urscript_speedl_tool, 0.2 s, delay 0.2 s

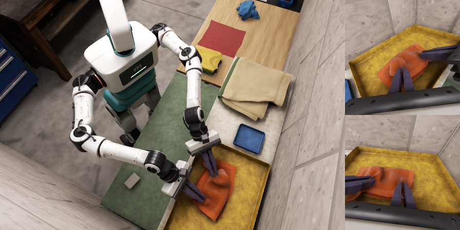R 102 902 79, 64 66 -39, -51 0 -86, 8. L 159 899 175, 33 65 -68, -90 0 -44, 7. Base. Camera 1298, -1 90 44, 100 1 0

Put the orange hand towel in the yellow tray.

speedl(in_tool([-0.008, -0.001, 0.007, 0.00, 0.00, 0.00]), a=5) # right
rq_move(246) # right
speedl(in_tool([0.000, 0.000, 0.000, 0.00, 0.00, 0.00]), a=5) # left
rq_move(245) # left
set_base([0.000, 0.000, 0.00])
